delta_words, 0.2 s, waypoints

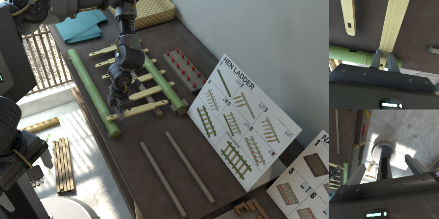R -295 669 388, 0 100 0, -48 0 -88, 110. L -176 1035 912, -9 99 -4, 46 0 -89, 19. Base. Camera 1092, 0 74 67, 100 0 0

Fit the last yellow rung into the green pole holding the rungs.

R right 0 L right 2 down 1 away 1 tipaway 0 close 19 B500500500
